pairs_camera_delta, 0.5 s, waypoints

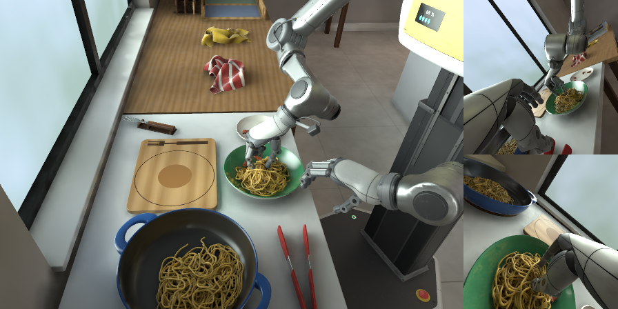R 81 28 954, -2 76 65, -99 8 -12, 15, tips 15 29 135, 16 73 136, 7 48 77, -11 43 71. L 205 84 747, -33 50 80, 67 72 -17, 69, tips 12 -8 134, 25 -94 135, 6 -94 135, -12 -94 131. Base. Camera 705, 2 -76 -65

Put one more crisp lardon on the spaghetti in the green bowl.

R: position x=+0 y=-41 z=-24 rotation rx=+0.5 ry=-2.5 rz=-1.9 grip=-2 thumb thumb_x=+0 thumb_y=+1 thumb_z=+0 index index_x=+0 index_y=-2 index_z=+0 middle middle_x=-1 middle_y=+0 middle_z=+3 ring ring_x=+0 ring_y=+0 ring_z=+0 | L: position x=+0 y=+0 z=+0 rotation rx=-0.1 ry=+0.0 rz=+0.0 thumb thumb_x=+0 thumb_y=+0 thumb_z=+0 index index_x=+0 index_y=-1 index_z=+0 middle middle_x=+0 middle_y=+0 middle_z=+0 ring ring_x=+0 ring_y=+0 ring_z=+0 | base forward=+0 left=+0 turn_left=+0.0
